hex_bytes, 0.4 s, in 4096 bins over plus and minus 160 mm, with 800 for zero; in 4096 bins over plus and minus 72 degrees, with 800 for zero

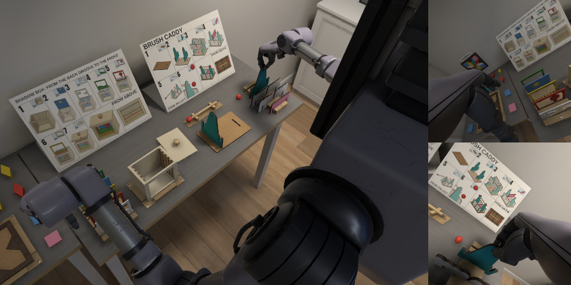R 256 844 1079, -4 100 4, -70 -6 71, 1, tips 15 38 124, 21 54 125, 5 54 125, -11 40 64, -27 38 58. L -343 738 347, 0 100 0, 78 0 -63, 96, tips 15 12 123, 26 -105 124, 5 -106 125, -16 -106 122, -40 -102 103. Base. Camera 1828, 4 79 61, 100 -5 0

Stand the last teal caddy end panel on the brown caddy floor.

84881E61D800800800FFF80F82C7ED8017DD7ED8007DF7F37FF8017DD7FF8007D9800800800800800800000800800800800800800800800800800800800800800800800800800
